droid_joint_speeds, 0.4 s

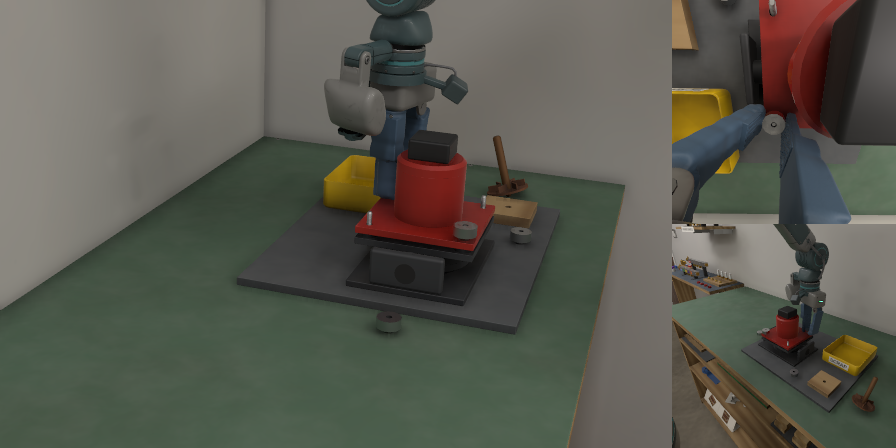R joints -7 47 87 0 45 6, 652 80 86, 0 0 -100, -2 100 0, 25. Torso joints 256. Camera 40 1086 488, 53 -77 -36, -82 -58 4

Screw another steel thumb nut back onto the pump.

[0.02, 0.04, -0.08, 0.01, 0.05, 1.86, 0.99, 0.000]
